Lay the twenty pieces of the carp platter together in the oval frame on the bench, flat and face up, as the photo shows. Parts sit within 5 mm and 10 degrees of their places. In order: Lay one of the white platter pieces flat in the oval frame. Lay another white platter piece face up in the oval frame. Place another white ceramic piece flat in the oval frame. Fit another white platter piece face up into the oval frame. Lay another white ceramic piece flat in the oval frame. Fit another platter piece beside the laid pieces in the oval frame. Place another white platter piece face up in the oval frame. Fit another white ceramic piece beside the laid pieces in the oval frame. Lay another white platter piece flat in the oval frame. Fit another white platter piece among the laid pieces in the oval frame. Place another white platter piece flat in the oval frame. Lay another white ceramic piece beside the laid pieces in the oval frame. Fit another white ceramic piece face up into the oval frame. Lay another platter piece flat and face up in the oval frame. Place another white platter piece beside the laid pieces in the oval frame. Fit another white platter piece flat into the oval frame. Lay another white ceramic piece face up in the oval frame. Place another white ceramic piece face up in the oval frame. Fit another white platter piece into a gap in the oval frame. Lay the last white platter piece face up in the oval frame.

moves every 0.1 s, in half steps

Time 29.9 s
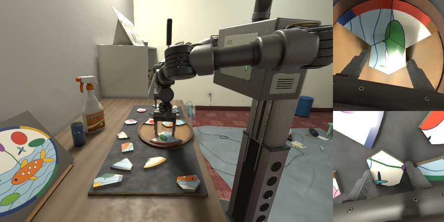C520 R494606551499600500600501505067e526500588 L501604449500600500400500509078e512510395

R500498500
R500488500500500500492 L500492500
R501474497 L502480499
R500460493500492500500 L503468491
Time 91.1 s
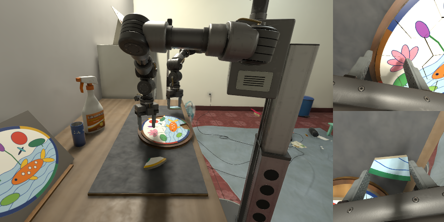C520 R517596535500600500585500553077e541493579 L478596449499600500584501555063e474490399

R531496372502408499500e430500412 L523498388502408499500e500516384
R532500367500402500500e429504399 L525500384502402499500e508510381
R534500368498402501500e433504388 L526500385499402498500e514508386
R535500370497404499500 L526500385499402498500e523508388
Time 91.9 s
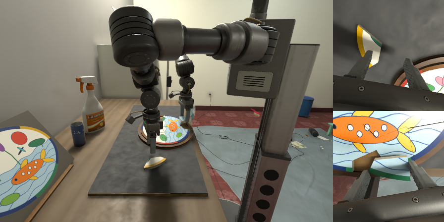C520 R529596486500600500475500597077e518495533 L487596406500600501474499597063e483495352

R517514435500452500500 L514516442499450498500
R510512469498474501500 L506514474497472499500
R503510491497488499500 L502510492
L501506502
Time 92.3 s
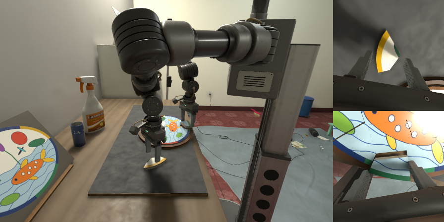C520 R532599474500600500447500585077e516498523 L489600395500600500446500584063e487497344

L501502502500500500500
L500500500
hold
hold
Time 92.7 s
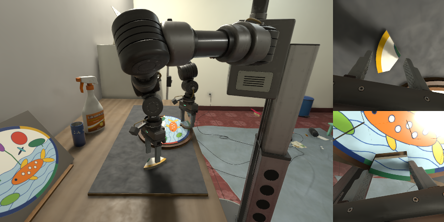C520 R532599474500600500447500584077e516498524 L489600395500600500445500584063e487497344

R501502502 L501504502
R501506502 L501506502
R502508499 L500508500
R501508497 L499508498
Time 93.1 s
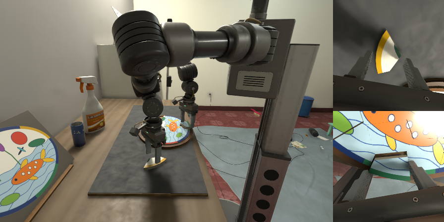C520 R532600474500600500447500585077e516499524 L489601395500600500445500584063e487498344

R496506498 L500510500
R493504500 L500510500
R493504500 L501516502
R496504501 L501520502
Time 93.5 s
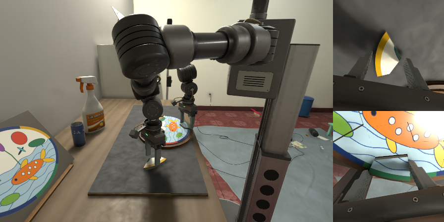C520 R531602474500600500447500585077e516500524 L489603395500600500445500584063e487500345

R497506499 L500516500
R500506500501500502510 L500510500500500500484
R500504500501500502507
hold
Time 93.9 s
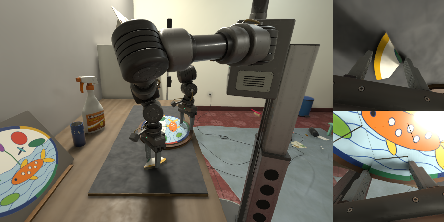C520 R531603474500600500447500585084e517500523 L489606395500600500446500584061e486501345

hold
hold
hold
L500496500500500500492
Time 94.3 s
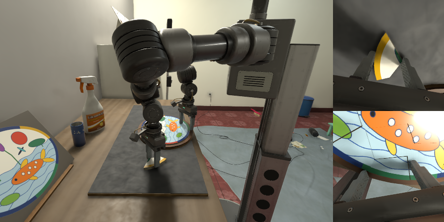C520 R531603474500600500447500585084e517500523 L489606395500600500446500584052e486501345

R500492500 L500488500
R499482503 L501476502500502500500
R496470508500504500500 L501460509500508500500
R487460516500508500500 L501452523500520500500
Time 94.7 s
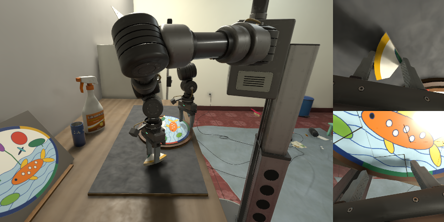C520 R530598475500600500448500585084e516498524 L489600396500600500449500586052e487499345

R469454533500514500500 L501460550500540500500
R453454552500520500500 L501476577500560500500
R441456567499526498500e516452574 L502490595500574500500
R434458574499528498500e520452576 L500496604500582500500
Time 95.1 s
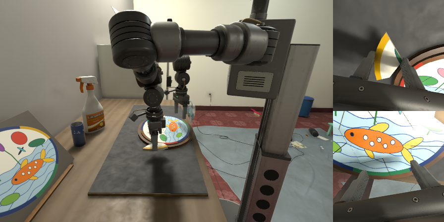C520 R520589486500600500461500592084e518489535 L489596412500600500490500600052e480496358

R431458576500530500500 L501498608500586500500
R433458575500530500500 L502498605500586500500
R433458575500530500500 L504500606500588500500
R433458572500530500500 L502500605500586500500e487496613
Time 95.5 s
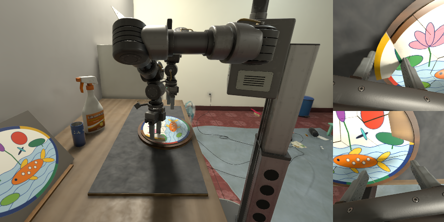C520 R506581501500600500482500598084e524481549 L490596433500600499549500587052e475496381

R431458573501530502500 L501500608502588499500e495492610
R434458574501530502500 L500498607502586499500e502490605
R433456575500530500500 L503498607501588502500e507490606
R434456574500530500500 L502498605501588502500
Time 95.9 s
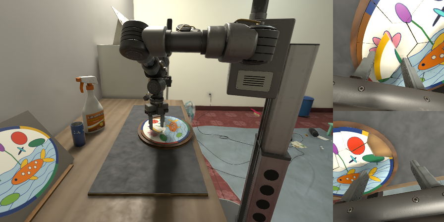C520 R493572516500600500503500600084e528475557 L490596455500600500590500543052e475494403

R434458574500530500500 L503500604500588500500
R431458573501530502500 L500498607500588500500
R433458575501530502500 L502500605500588500500
R431458573501530502500 L502500605502586499500
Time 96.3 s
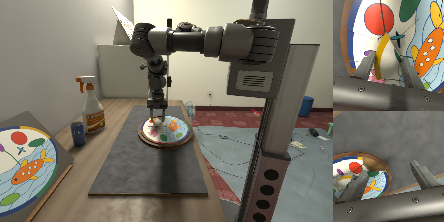C520 R479563531500600500524501597084e530472559 L490596477500600499598500482052e480492425

R435458571502530499500 L502498605503588501500
R439462566502526499500 L502500605501586502500
R451468553501520502500 L502502603501586502500
R466478535501514502500 L502506595500580500500e552528580
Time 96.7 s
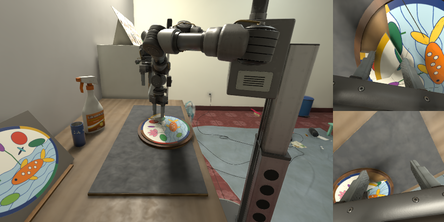C520 R468556543500600500540500592084e528471554 L491596498500600500571500430052e490492445

R482488520501508502500 L501510577500564500500e542544558
R493496507e496496491 L502516552500544500500e534542540
L498512526501524502500e519522524
L498508508
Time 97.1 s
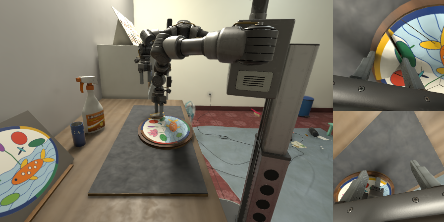C520 R466555545500600500542500591084e527471552 L491599508500600500549500413052e497499454

hold
L500502500502500499500
L500500500
L502500499500500500500
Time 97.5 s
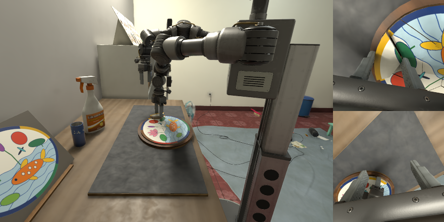C520 R466555545500600500542500591084e527471552 L491599508500600500549500413052e497499454

R500500500
hold
hold
L500502500
L500506500
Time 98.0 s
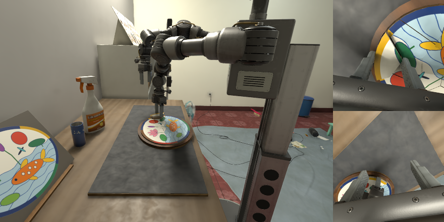C520 R466555545500600500542500591084e527471552 L491599508500600500549500413052e497499454

L500510500
L500510500
L501508497
L502506496
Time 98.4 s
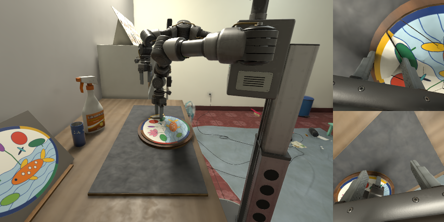C520 R466555545500600500542500591084e527471552 L491601508500600500549500413052e498501454

L502506496
L502508499500500500510
L502506499500500500507
hold
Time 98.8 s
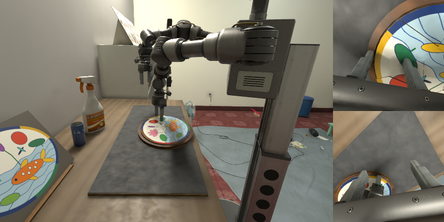C520 R466555545500600500542500591084e527471552 L491603507500600500549500413062e498502454

hold
L500498500
L500490500
L499482498
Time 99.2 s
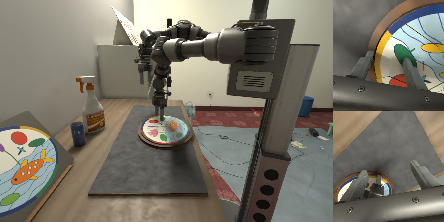C520 R466555545500600500542500591084e527471552 L491602507500600500549500413059e498501454

L498468487500494500500
L499458470500486500500
L494450438500470500500
L493452408500456500500
